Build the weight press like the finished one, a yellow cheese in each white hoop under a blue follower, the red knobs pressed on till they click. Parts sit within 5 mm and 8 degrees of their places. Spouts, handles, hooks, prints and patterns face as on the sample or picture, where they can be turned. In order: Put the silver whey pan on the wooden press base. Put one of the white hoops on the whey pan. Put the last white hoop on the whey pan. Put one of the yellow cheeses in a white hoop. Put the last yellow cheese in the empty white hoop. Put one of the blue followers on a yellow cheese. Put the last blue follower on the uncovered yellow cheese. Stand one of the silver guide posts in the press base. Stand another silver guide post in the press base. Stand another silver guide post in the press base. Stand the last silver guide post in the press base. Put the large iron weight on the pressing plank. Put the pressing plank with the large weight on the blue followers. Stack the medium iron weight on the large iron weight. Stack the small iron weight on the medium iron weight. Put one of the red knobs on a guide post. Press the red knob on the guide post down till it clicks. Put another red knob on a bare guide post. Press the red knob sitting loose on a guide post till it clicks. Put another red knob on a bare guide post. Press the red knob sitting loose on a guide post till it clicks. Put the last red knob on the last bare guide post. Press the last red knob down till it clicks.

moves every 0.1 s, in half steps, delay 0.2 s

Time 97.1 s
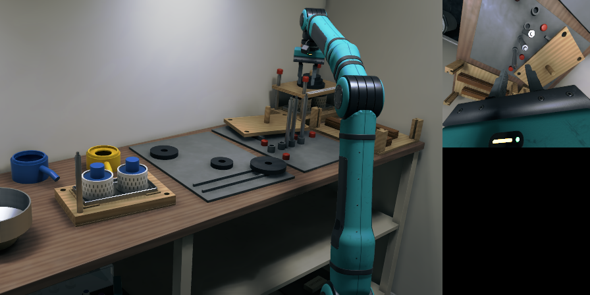C521 R587626750499600500401499514037

R500516500
hold
hold
hold
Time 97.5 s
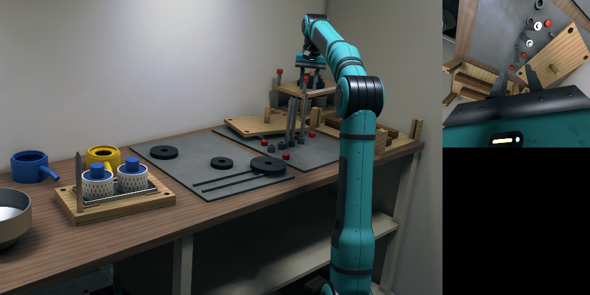C521 R588630751500600500401500514037

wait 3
R497496494
R495498495
hold
hold
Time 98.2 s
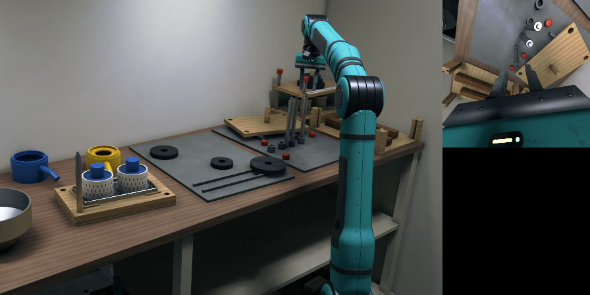C521 R588630750500600500401500514037

hold
R500518498
R500540500
R500560500
R500566498
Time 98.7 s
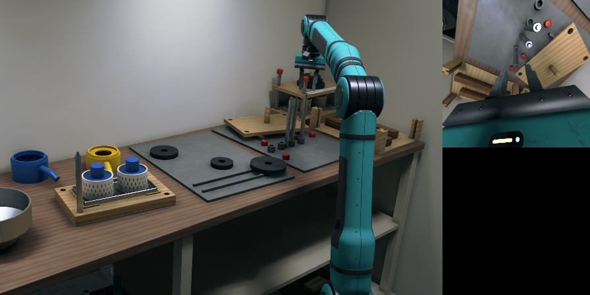C521 R588631750500600500401500514037

R500560498
R499548496
R500530498
hold
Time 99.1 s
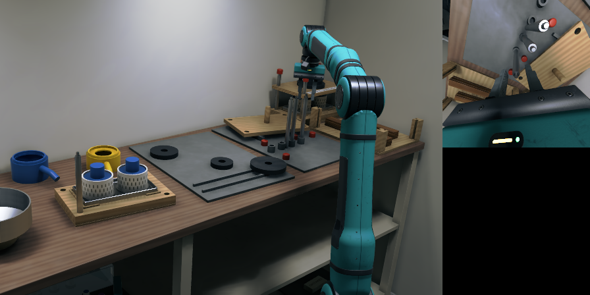C521 R588641751500600500401500514037

hold
R497498496500500500463
R497498496
hold
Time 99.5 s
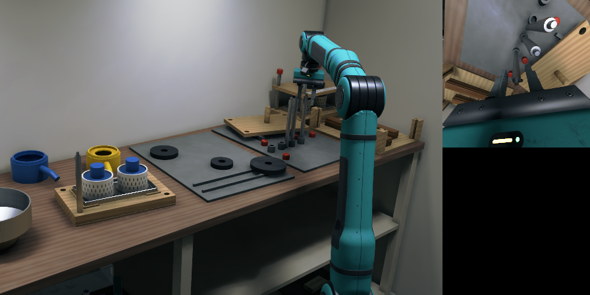C521 R588644751500600500401500514037

hold
hold
hold
R496466499
R488436502
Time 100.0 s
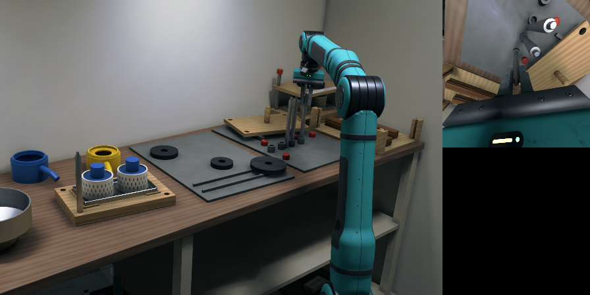C521 R588644751500600500401500514015

R457418508
R419422510
R382440497
R367456475
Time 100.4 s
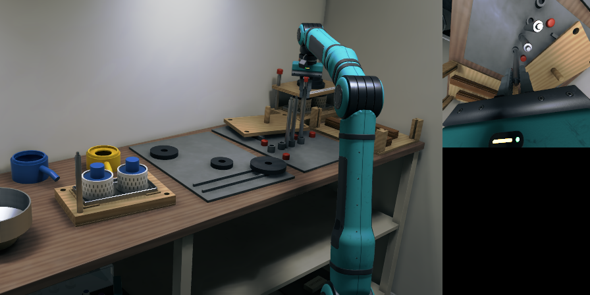C521 R582635752500600500401500514015

R362470451
R363476435
R368480422
R371482416
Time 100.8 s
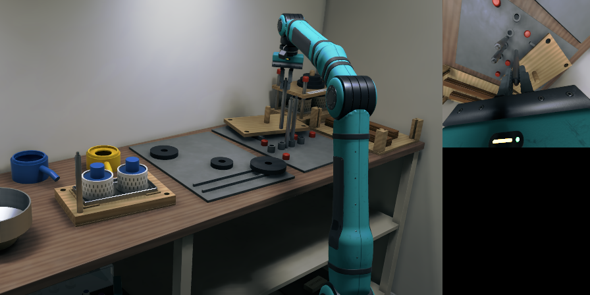C521 R561629747500600500401500514015

R374484409
R375486407
R377488405
R379488402
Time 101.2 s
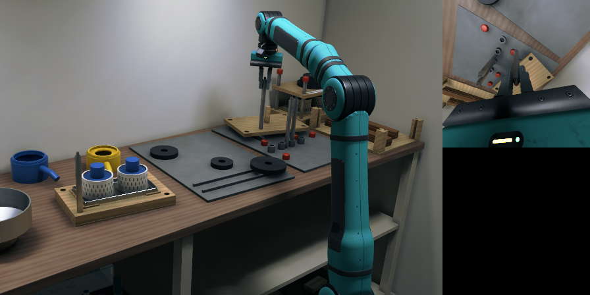C521 R541627733500600500401500514015

R381490402
R381490402
R383492400
R382492400
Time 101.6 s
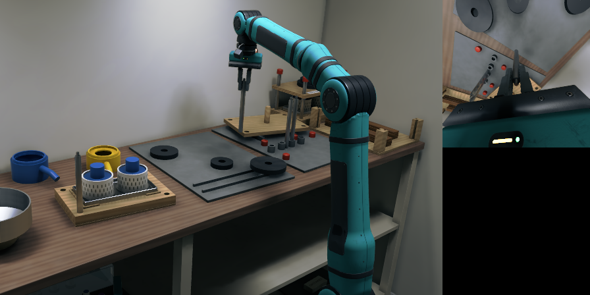C521 R522626719500600500401500514015

R384494398
R384494399
R384494397
R386494397
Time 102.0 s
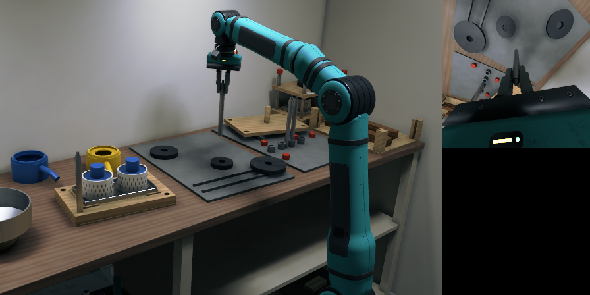C521 R503625703500600500401500514015

R386494397
R386494397
R386496397
R386496397
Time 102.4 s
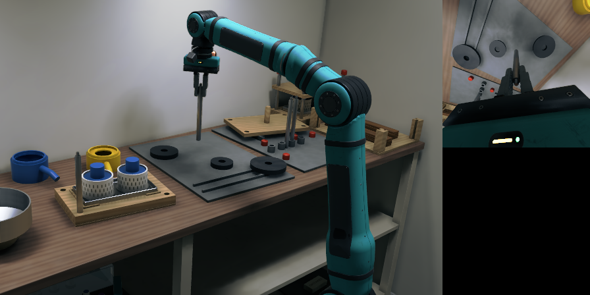C521 R485624687500600500401500514015

R386496397
R386494399
R386496397
R386496397
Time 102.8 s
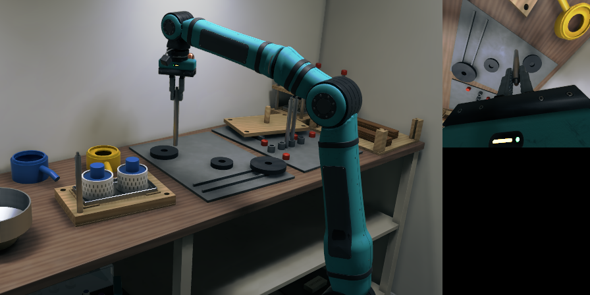C521 R466624671500600500401500514015

R386496397
R386494397
R386496399
R386496399
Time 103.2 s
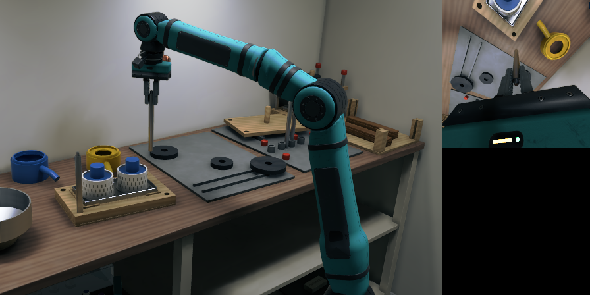C521 R448624655500600500401500514015

R386500399
R386502399
R386510399
R387516401
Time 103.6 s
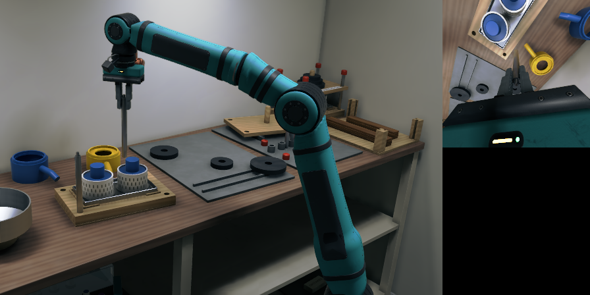C521 R429624639500600500401500514015

R385522401
R385524403
R388526407
R397526416
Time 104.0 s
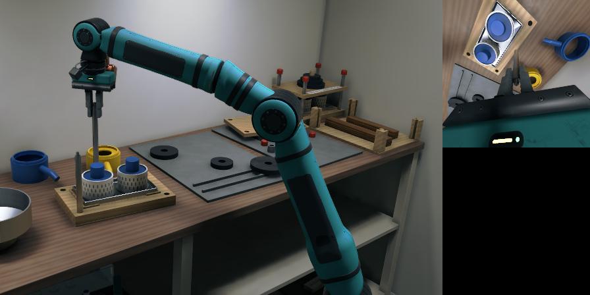C521 R410627624500600500401500514015

R420528433
R443528452
R468524472
R486518486
